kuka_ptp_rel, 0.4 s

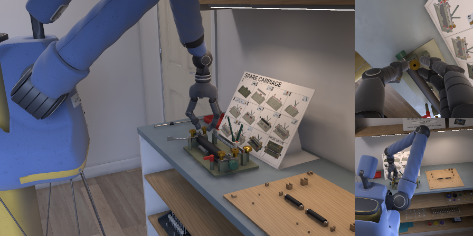R joints 134 14 -130 119 -47 25 -147, 633 -6 97, 0 1 -100, 91 -41 -1, 24, tips 0 -24 177, 15 23 178, -15 22 178. Torso joints 586. Base. Camera 323 -1454 597, 13 94 -30, 99 -15 -5

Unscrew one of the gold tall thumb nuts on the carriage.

PTP_REL {A1 -2.92, A2 1.94, A3 4.26, A4 -0.47, A5 -5.22, A6 -0.92, A7 41.53}
GRIP(24.3)
